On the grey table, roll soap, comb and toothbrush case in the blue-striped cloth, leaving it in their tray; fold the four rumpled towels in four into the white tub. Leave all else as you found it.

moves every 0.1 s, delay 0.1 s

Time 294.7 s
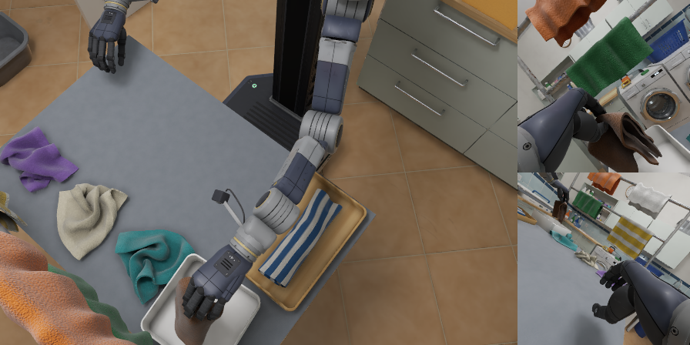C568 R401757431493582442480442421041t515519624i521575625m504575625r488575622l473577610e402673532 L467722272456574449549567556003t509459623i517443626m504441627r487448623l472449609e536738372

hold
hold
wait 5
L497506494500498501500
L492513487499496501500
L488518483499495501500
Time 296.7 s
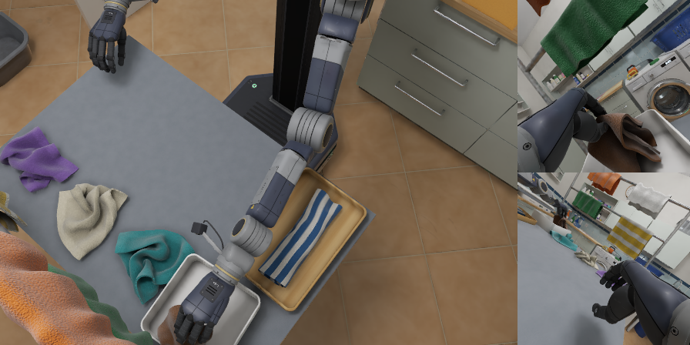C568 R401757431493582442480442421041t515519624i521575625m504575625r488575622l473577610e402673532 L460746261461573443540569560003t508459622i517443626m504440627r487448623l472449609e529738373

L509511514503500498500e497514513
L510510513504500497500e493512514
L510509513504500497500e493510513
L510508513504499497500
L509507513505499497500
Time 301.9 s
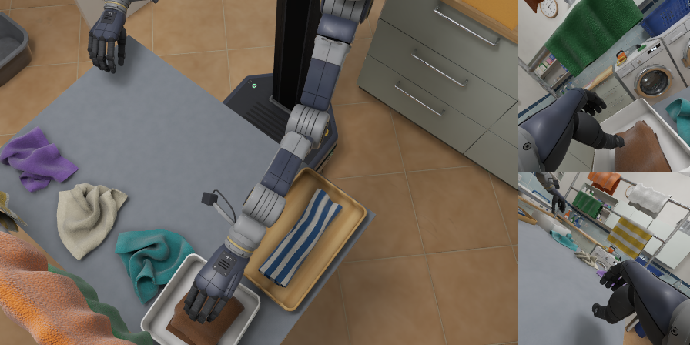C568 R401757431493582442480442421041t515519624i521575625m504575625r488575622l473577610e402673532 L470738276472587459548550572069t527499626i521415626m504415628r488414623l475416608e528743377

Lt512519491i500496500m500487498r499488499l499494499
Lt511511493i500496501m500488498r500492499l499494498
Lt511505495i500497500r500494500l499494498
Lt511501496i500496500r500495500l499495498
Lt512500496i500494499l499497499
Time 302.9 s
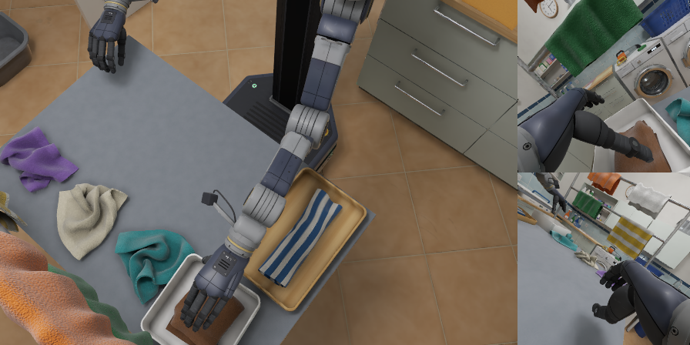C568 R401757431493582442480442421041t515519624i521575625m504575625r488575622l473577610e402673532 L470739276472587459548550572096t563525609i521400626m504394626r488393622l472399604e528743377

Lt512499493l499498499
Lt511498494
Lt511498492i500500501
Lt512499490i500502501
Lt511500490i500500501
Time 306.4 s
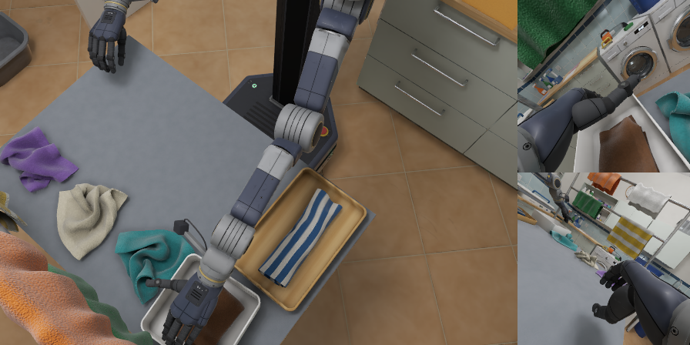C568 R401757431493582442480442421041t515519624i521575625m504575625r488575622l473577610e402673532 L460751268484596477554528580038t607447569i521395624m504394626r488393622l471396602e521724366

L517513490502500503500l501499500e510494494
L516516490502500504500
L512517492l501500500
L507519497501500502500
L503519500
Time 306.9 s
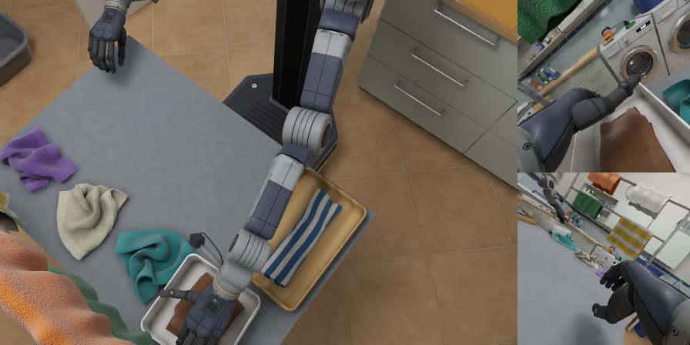C568 R401757431493582442480442421041t515519624i521575625m504575625r488575622l473577610e402673532 L466758264480596480552528581038t607447569i521395624m504394626r488393622l471397603e525722364

L502520501
L500519502
L501519502
L501517501
L501515501
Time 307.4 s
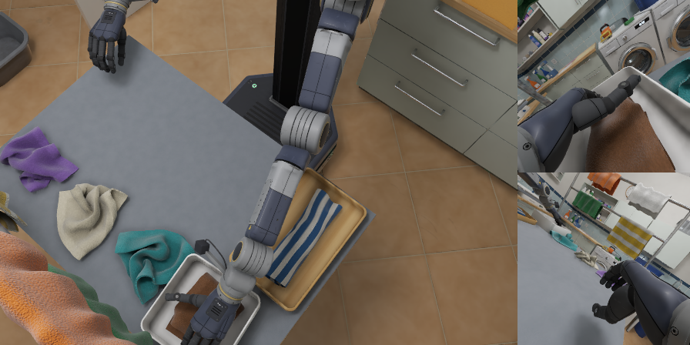C568 R401757431493582442480442421041t515519624i521575625m504575625r488575622l473577610e402673532 L466770264479596481552528581038t607447569i521395624m504394626r488393622l471396602e524721364

L501509502
L502504502
hold
L501498502
hold
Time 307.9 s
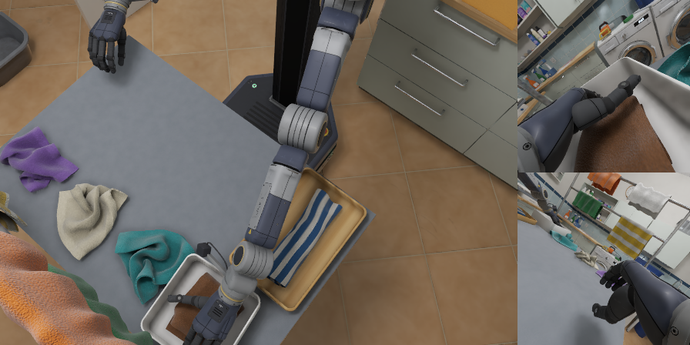C568 R401757431493582442480442421041t515519624i521575625m504575625r488575622l473577610e402673532 L467775263479596481552528581038t607447569i521395624m504394626r488393622l471396602e523718363

hold
L504498504
L505499507
L506500509
L506499509e513518505
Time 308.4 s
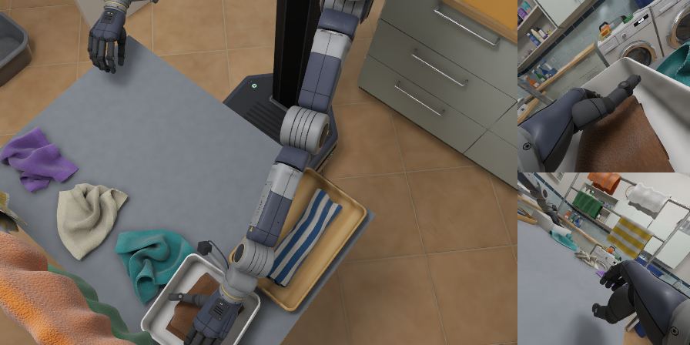C568 R400757431493582442480442421041t515519624i521575625m504575625r488575622l473577610e402673532 L467774265479596481552528581038t607447569i521395624m504394626r488393622l471397603e525724365

L506499509e512515505
L506500509
L506499508
L506500508
L507499508
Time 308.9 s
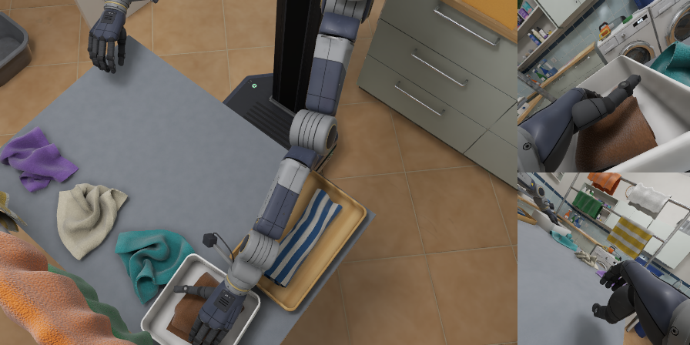C568 R401757431493582442480442421041t515519624i521575625m504575625r488575622l473577610e402673532 L470774269479596481552528581038t607447569i521395624m504394626r488393622l471397603e531733368

L506499509
L506499509
L506500508
hold
L501499502
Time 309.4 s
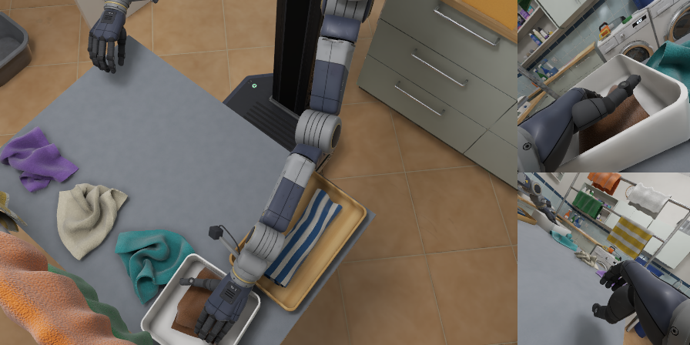C568 R401757431493582442480442421041t515519624i521575625m504575625r488575622l473577610e402673532 L473774273479596481552528581038t607447569i521395624m504394626r488393622l471397603e534739372

hold
hold
L499492498
L497484496
L496476497498500500500
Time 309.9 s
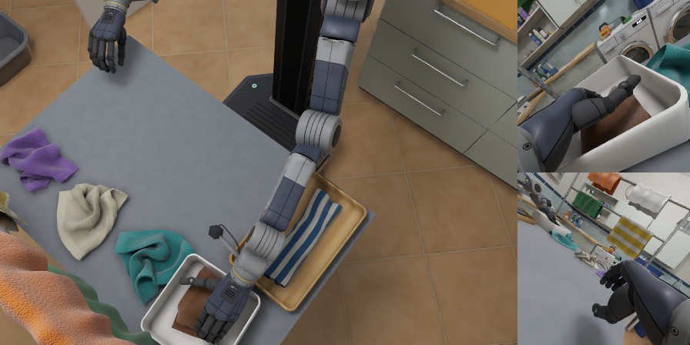C568 R401757431493582442480442421041t515519624i521575625m504575625r488575622l473577610e402673532 L473772272479596481552528581038t607447569i521395624m504394626r488393622l471397603e534738372

L497471500497500499500
L498466501497500499500
L498465501497500499500
L498466502496500500500
L498467502496500500500
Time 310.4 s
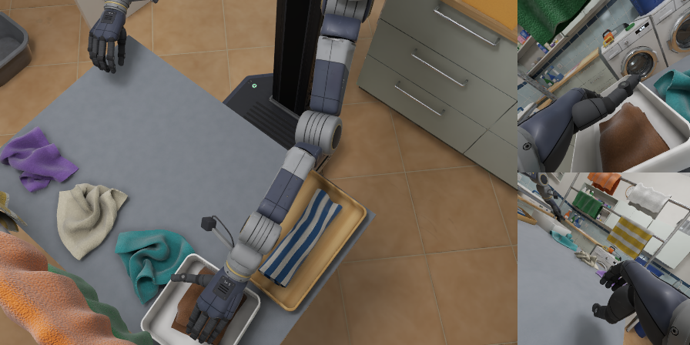C568 R401757431493582442480442421041t515519624i521575625m504575625r488575622l473577610e402673532 L471756272480595476552531579038t607447569i521395624m504394626r488393622l471397603e534735369

L498471501497500499500e494493497
L498477501498500499500e492494498
L499488502e495497500
L501495501
hold
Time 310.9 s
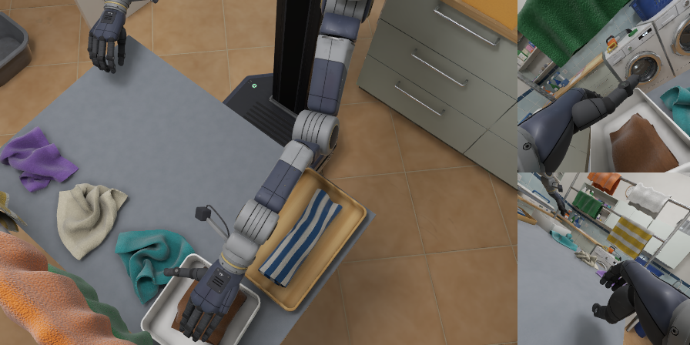C568 R400757431493582442480442421041t515519624i521575625m504575625r488575622l473577610e402673532 L470744272481594472553534578038t607447569i521395624m504394626r488393622l471397603e532733368

hold
Lt504508497
Lt502505498
Lt503507497
Lt494488503
Lt483474505
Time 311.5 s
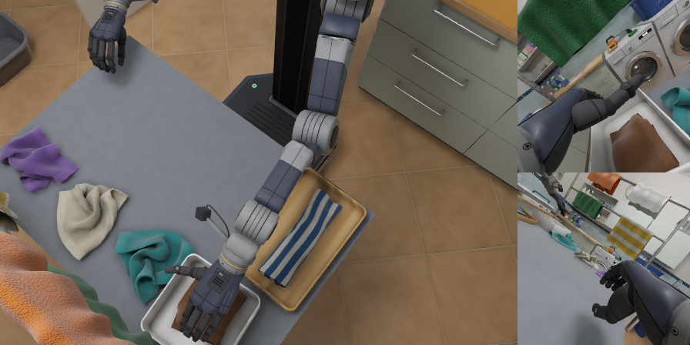C568 R401757431493582442480442421041t515519624i521575625m504575625r488575622l473577610e402673532 L470744272481594472553534578044t610453567i521395624m504394626r488393622l471397603e532733368

Lt478471506
Lt481480504
Lt484488502
Lt487493501
Lt489496501
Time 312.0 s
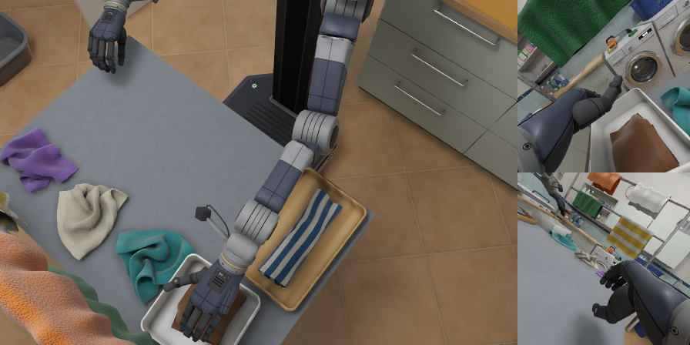C568 R401757431493582442480442421041t515519624i521575625m504575625r488575622l473577610e402673532 L470744272481594472553534578012t585422574i521395624m504394626r488393622l471397603e532733368

Lt490497501
Lt491497501
Lt490498500
Lt491498500
Lt494499499
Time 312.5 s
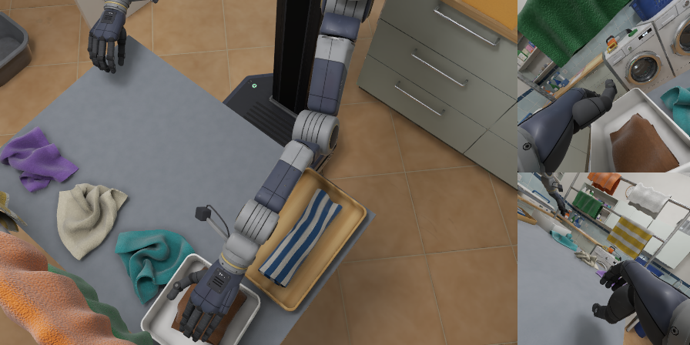C568 R401757431493582442480442421041t515519624i521575625m504575625r488575622l473577610e402673532 L470744272481594472553534578006t568415575i521395624m504394626r488393622l471397603e532733368

Lt498499498
hold
hold
L496509499501499501500t500499499e492500502
L491519498503498501500e485499504
L487525499505498501500e482497504
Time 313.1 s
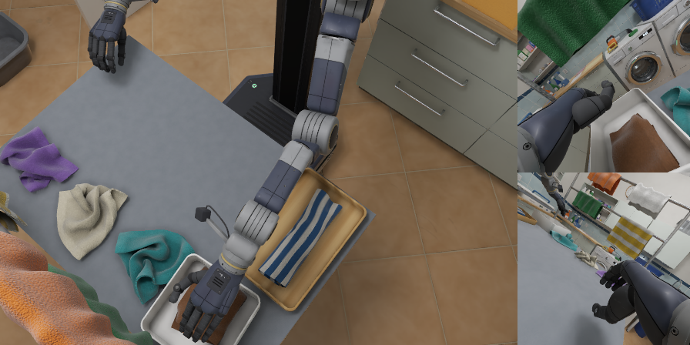C568 R401757431493582442480442421041t515519624i521575625m504575625r488575622l473577610e402673532 L469746272481594472552534578004t563414573i521395624m504394626r488393622l471397603e530733369

L487525498505498501500e483494502
L490526498504498501500
L493524499502498501500
L496521500501499501500
L498520501501499500500
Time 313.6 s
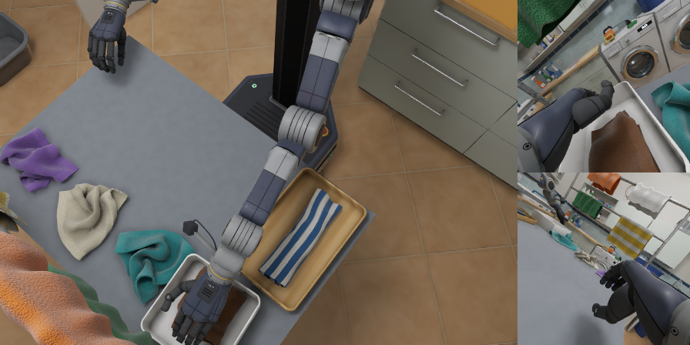C568 R400757431493582442480442421041t515519624i521575625m504575625r488575622l473577610e402673532 L462760271480596479549528583003t563413573i521395624m504394626r488393622l471397603e523731370

L500520501
L501519501
L501519501
L501517502
L503511504
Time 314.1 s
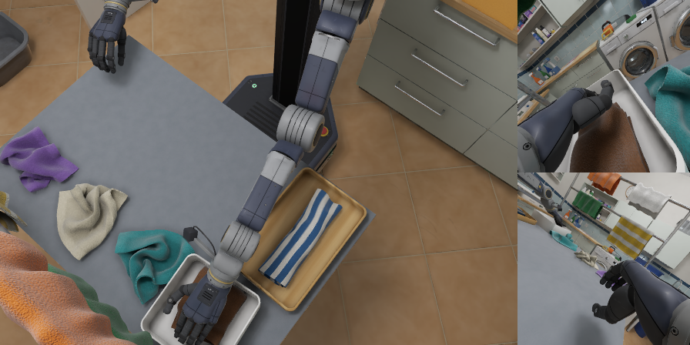C568 R401757431493582442480442421041t515519624i521575625m504575625r488575622l473577610e402673532 L462771271480596480548527583003t563413573i521395624m504394626r488393622l471397603e523732371

L505505507
L507501508
L507499508
L506499508
L506499508
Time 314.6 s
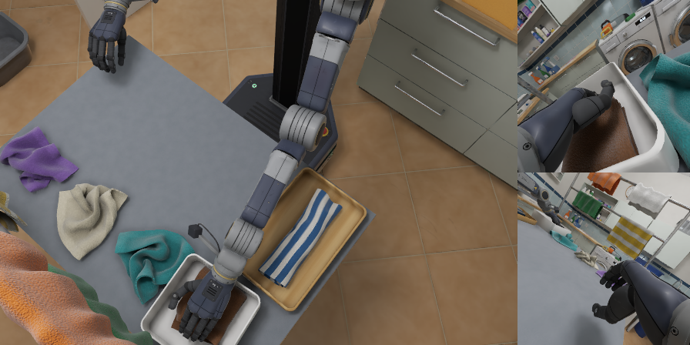C568 R401757432493582442480442421041t515519624i521575625m504575625r488575622l473577610e402673532 L464774274480596480548528583004t563413573i521395624m504394626r488393622l471397603e525737374

L507500508
L507499507
L506500508
L506499508
L507500508500501500500
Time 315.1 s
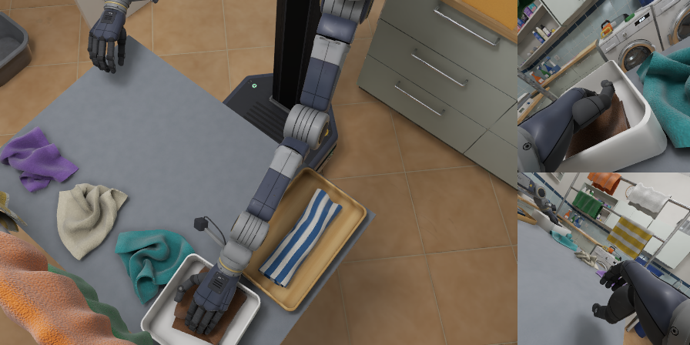C568 R401757431493582442480442421041t515519624i521575625m504575625r488575622l473577610e402673532 L467774278480596480548528583004t563413573i521395624m504394626r488393622l471397603e528742377

L506499507
hold
hold
hold
L501494500
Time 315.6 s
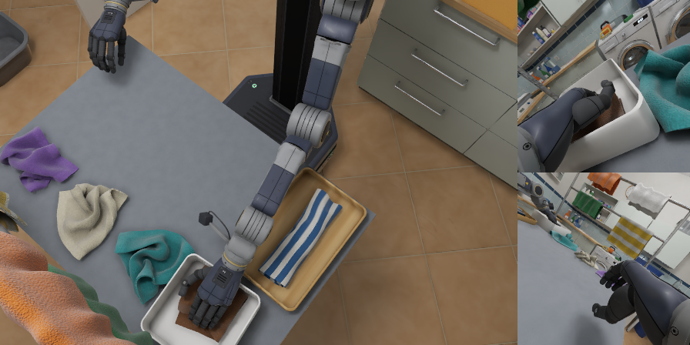C568 R401757431493582442480442421041t515519624i521575625m504575625r488575622l473577610e402673532 L469774280480596480548528583004t563413573i521394624m504394626r488393622l471397603e529745379

L500487500500501500500
L499479499499503500500
L499474498498504500500
L500472497497504500500
L500471497497504501500t499500500
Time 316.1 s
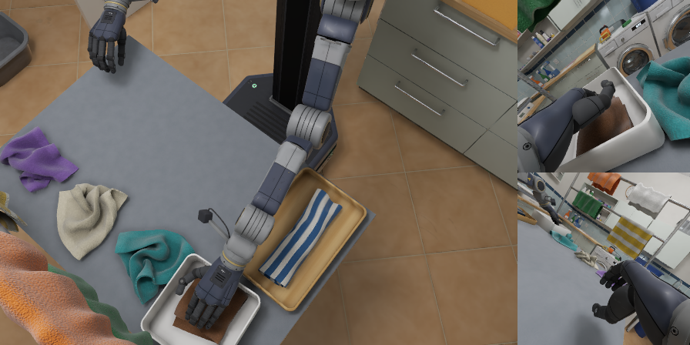C568 R401757431493582442480442421041t515519624i521575625m504575625r488575622l473577610e402673532 L468767280479596479551529581004t563413573i521394624m504394626r488393622l471397603e529743377

L500470498496504501500t499500499
L500471498496504500500
L500471498496504500500
L501472498496503500500t501500500
L501476498496503501500
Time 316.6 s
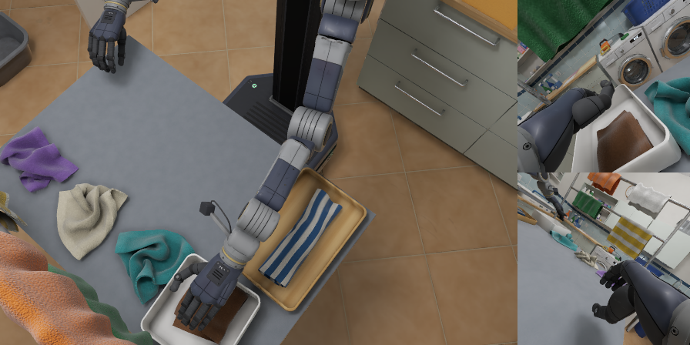C568 R401757431493582442480442421041t515519624i521575625m504575625r488575622l473577610e402673532 L467751278477594474557534574003t562413572i521394624m504394626r488393622l471397603e529739374

L501482498
L501490499499501500500t501500500
hold
hold
hold
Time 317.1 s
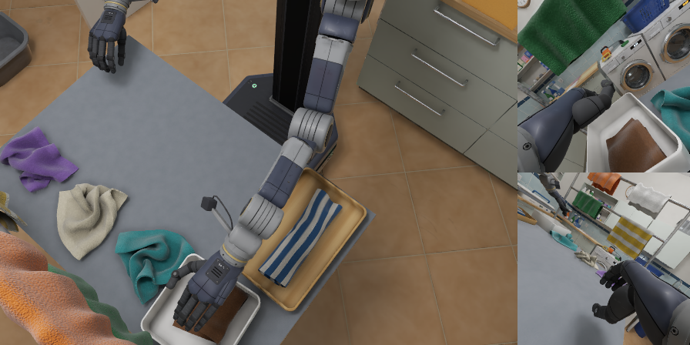C568 R401757431493582442480442421041t515519624i521575625m504575625r488575622l473577610e402673532 L467743277476593471559537571004t563413572i521394624m504394626r488393622l471397603e529737372

R505496493500500501500t500508500i500492500m500492500r500495500l500493500e501510506 L505495505498501502500t507514514i500512501m500508499r500509500l501505503
R510492483499500502500t500504500i500498500m500499500l500494500e501523509 L510488509496502504500t502532531i500515501m500512499r500512500l501508504
R514489475497500503500t501514498i500493499m500496499r500494500l500494500e498531508 L514483512494502506500t482548543i500513500m500512500r500511500l501508504
R516487471497500503500t500503500i500495500m500495500r500495500l500496500e494531498 L517480514492502507500t450553538i500511500m500513501r500511500l501508504
R519486467497500503500i500496500m500496500r500495500l500496500e486521482 L518479515492503507500t450538521i500512500m500513500r500511500l501508503
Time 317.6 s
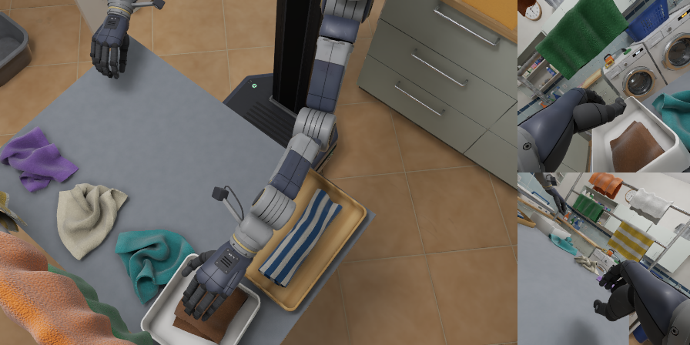C568 R405754423491580440482440422026t516529623i521568625m504570625r488569622l472570610e402681535 L471737280469589465558546567029t558452611i521410625m504407625r488406622l472406607e532741374

R520488464497500503500t499500501i500497500m500496500r500497500e478508463 L517480515493503507500t467525507i500512500m500512500r500511500l501509502
R520491463497500503500t500508498i500495499e476502451 L517482513493503507500t488515501i500505500m500512500r500512500l500509500
R521494463498501503500t502521493i500489497m500495498 L516486512494503506500t497508500i500505500m500505500r500510500l500509499
R522498464498501502500t500502500i500499500m500499500 L514488512495502505500t499501499m500505500r500505500l501502499
R522501465497500501500t501506498i500497499m500497499e488515450 L513490512496502505500t500493499r500503500l501503500
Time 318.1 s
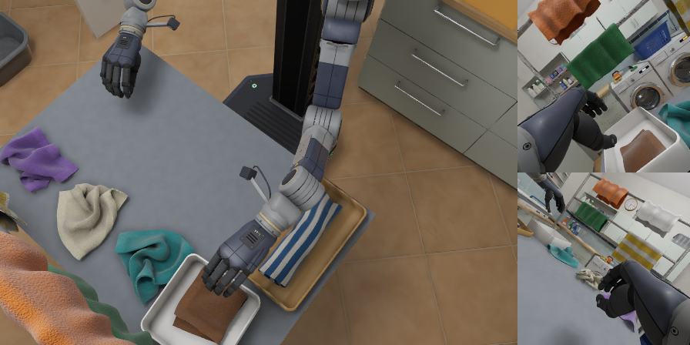C568 R415749403487577437484436425005t516541620i521558623m504563624r488565622l472567610e392687516 L479728287457579456555562556049t515487625i521424625m504423625r488423622l472421609e538749381

R522503465497500501500t499488504i500506502m500501501 L512492510497502504500t500494499i500505499m500504499
R523504464498500501500 L511494509498502503500t500498500i500501500m500501500
R523505464498500501500e501519450 L510495509498502503500t500494500i500503500m500502500
R523505465498500501500e505519452 L510496509497502503500t500499500i500498500m500499500
R523505465498500501500e507518456 L510495510497502503500i500498500m500499500
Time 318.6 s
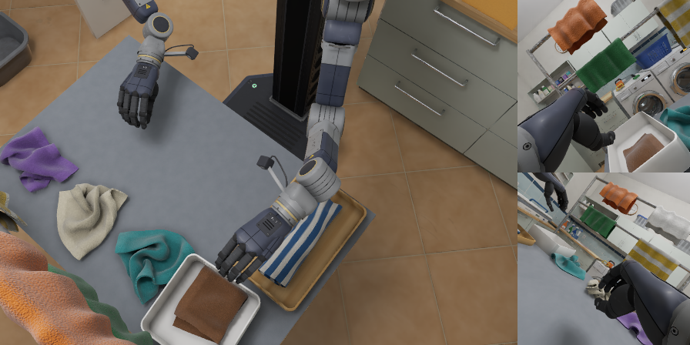C568 R427751383486574434486433428019t515530624i521564625m504564625r488565622l472567610e389696489 L485724292450573453552568551037t515480624i521428625m504427625r488425622l473423609e541753385

R522505465498500500500e511517457 L510496510498502502500
R522506465498500500500e513517460 L510495509498502502500
R522506465498500500500e516516461 L510495509498502503500
R522505465498500501500e518515463 L510495509498502503500
R522506465498500501500e520513464 L510496509497502503500
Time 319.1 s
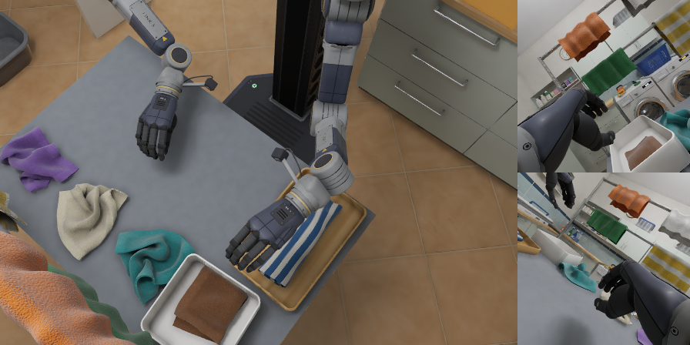C568 R439755363486572432486430430020t515530624i521564625m504564625r488565622l472567610e395705466 L490722297445568451551573546040t515481624i521426625m504426625r488425622l473423609e543755389

R520507467498500500500e521513468 L508496508
R517506469498500500500e521512472 L506496506498501502500
R513506473498500500500e519509477 L505497506
R511506476498500500500e518508480 L504499505499501501500
R510505478e517507482 L503498504499501501500
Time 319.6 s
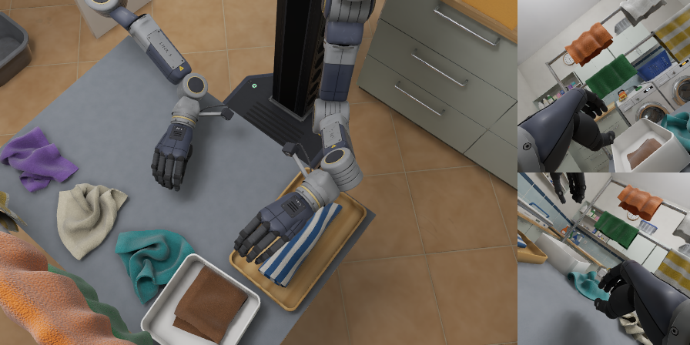C568 R449759345485570430486428432020t515530624i521564625m504564625r488565622l472567610e406711449 L494720300442564450549577542040t515481624i521426625m504426625r488425622l473423609e545757392

R510505478e517506483 L503499504
R509506477499500501500e519507483 L502499504499500501500
R509507477498500501500e520507484 L501499504
R508507478e521506484 L501499503
R508507478 L501499503500500501500
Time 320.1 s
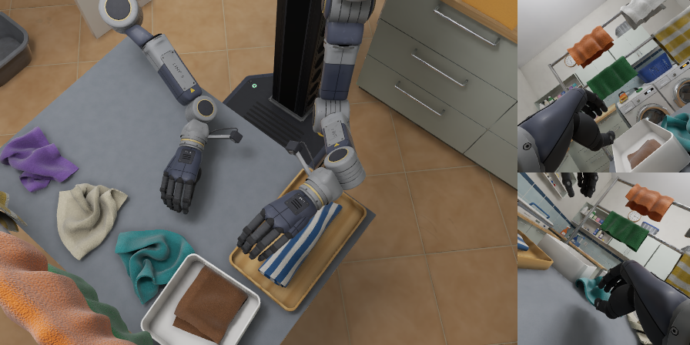C568 R454763332484568429487427433020t515530624i521564625m504564625r488565622l472567610e416715440 L495720301441563449548578541040t515481624i521426625m504426625r488425622l473423609e545758394

R508507478499500500500 L501499503
R508507478 L501499504499501501500
R507506480499500500500
R506505484 L501499502
R503502492499500500500
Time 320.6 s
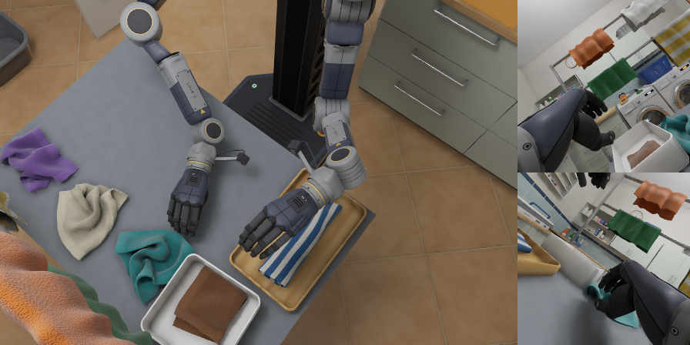C568 R458767319484567428487426434020t515530624i521564625m504564625r488565622l472567610e428718433 L496720302440562449547579540040t515481624i521426625m504426625r488425622l473423609e545759395

hold
hold
hold
R500499501 L500499502
hold
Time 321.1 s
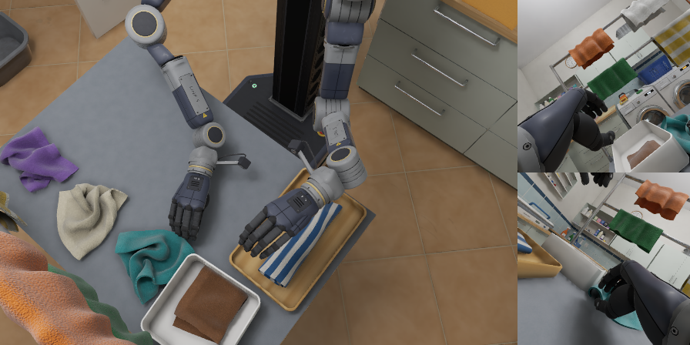C568 R459767318485567427487426434020t515530624i521564625m504564625r488565622l472567610e431719432 L496720302440562449547579540040t515481624i521426625m504426625r488425622l473423609e545759395

R499500498
R497500493
R496500489
R496501487
R495501487
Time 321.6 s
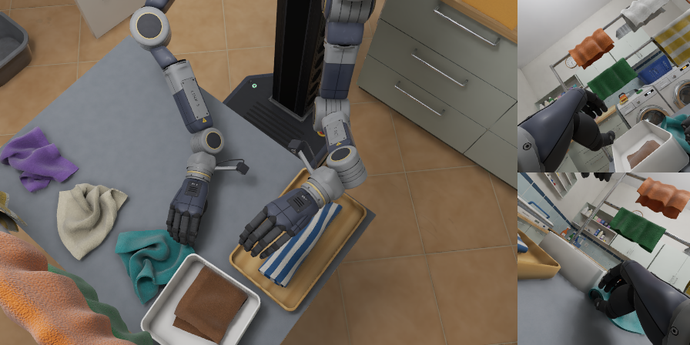C568 R458768314484567427487426434020t515530624i521564625m504564625r488565622l472567610e434719430 L496720302440562449547579540040t515481624i521426625m504426625r488425622l473423609e545759395

R494500488
R494499489
R494499489
R495499492
hold
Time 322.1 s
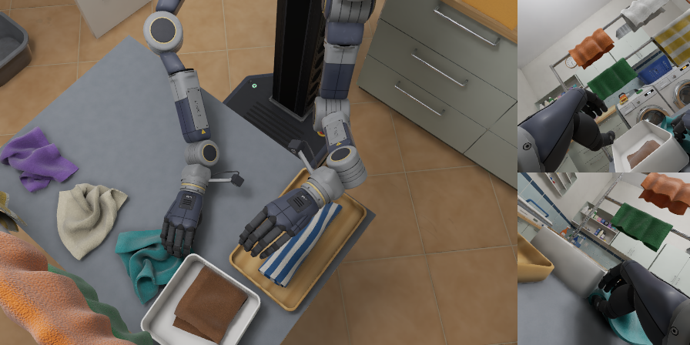C568 R454769306485567427487426434020t515530624i521564625m504564625r488565622l472567610e441720427 L496720302440562449547579540040t515481624i521426625m504426625r488425622l473423609e545759395

hold
R499498502
hold
hold
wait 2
R499498503
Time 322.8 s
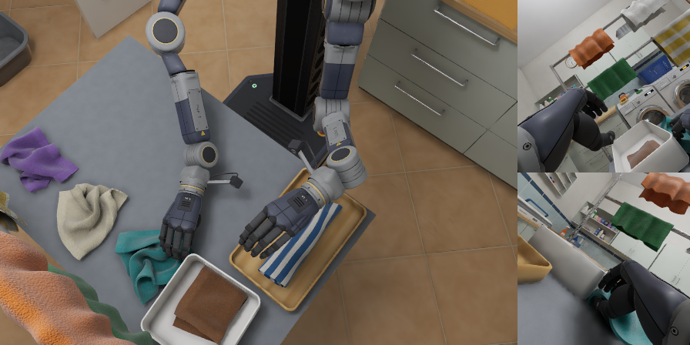C568 R454768306485567427487426434020t515530624i521564625m504564625r488565622l472567610e442720427 L496720302440562449547579540040t515481624i521426625m504426625r488425622l473423609e545759395

hold
hold
hold
Rt500504500i500496500m500497500r500496500l500495500
Rt500505500i500495500m500496500r500495500l500494500
Rt500505500i500494500m500496500r500495500l500494500
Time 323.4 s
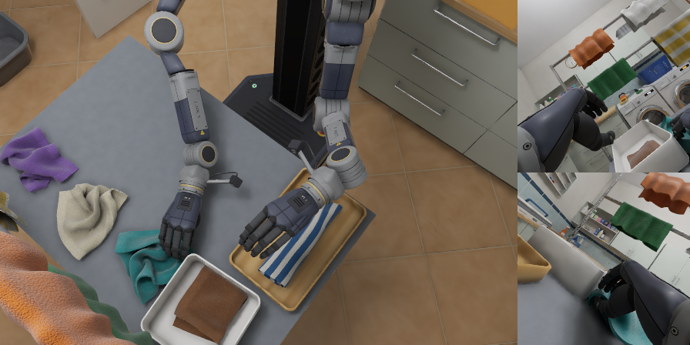C568 R454768306484567427487426434016t515531624i521562626m504563625r488563622l472564610e442720427 L496720302440562449547579540040t515481624i521426625m504426625r488425622l473423609e545759395

Rt500504500i500494500m500496500r500495500l500494500
Rt500504500i500494500m500496500r500495500l500494500
Rt500504500i500494500m500496500r500495500l500494500
Rt500504500i500494499m500496500r500495500l501494500
Rt500505500i500493499m500496500r500495500l501494499
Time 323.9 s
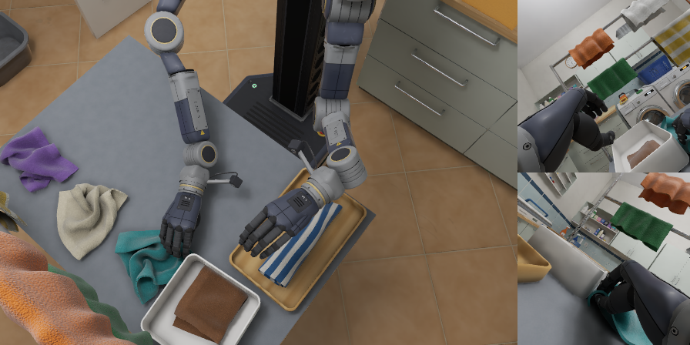C568 R454768306484567427487426434003t515537625i521554626m504556625r488555622l472555610e442720427 L496720302440562449547579540040t515481624i521426625m504426625r488425622l473423609e545759395

Rt500506499i500493498m500495500r500495500l500495499
Rt500508499m500495500r500495500
Rt500503499i499497499m500495500l500499500
Rm500495500
Rt501515495i499491497m500497498
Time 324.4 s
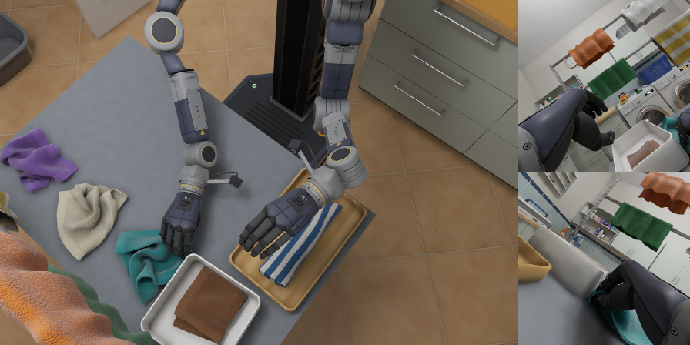C568 R454768306484567427487426434000t515537626i521553626m504550626r488548622l472549609e442720427 L496720302440562449547579540040t515481624i521426625m504426625r488425622l473423609e545759395

Rt503526490i499486494m500496496
Rt504535485i498482492m501493495
hold
hold
Rm500492496
R500497502
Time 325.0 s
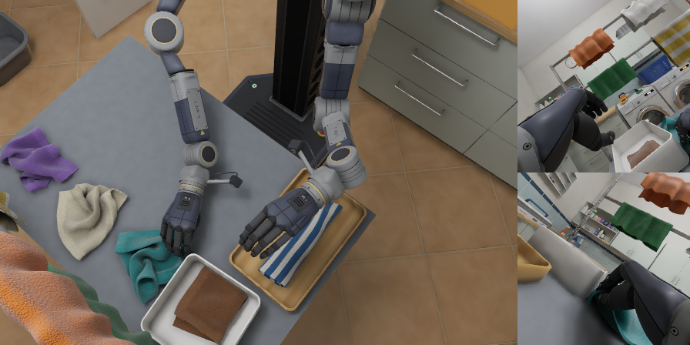C568 R454768306484567427487426434000t515540625i522552626m505551625r488547622l472549609e442720427 L496720302440562449547579540040t515481624i521426625m504426625r488425622l473423609e545759395

R500490506501501500500e491492499
R500483509
R499478511502502499500
R498477512503502498500
R498477513503501498500
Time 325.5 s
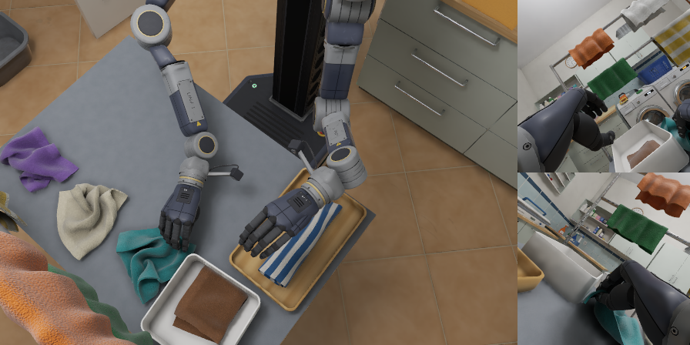C568 R454761309484569430484428433000t515540625i521552626m504551625r488547622l472549609e435716428 L496720302440562450547579540040t515481624i521426625m504426625r488425622l473423609e545759395

R497477515503500497500
R496475519503500495500e475482509
R495473522503500493500e473479512
R494472524504500492500e474479513
R494472525504499491500e474479516
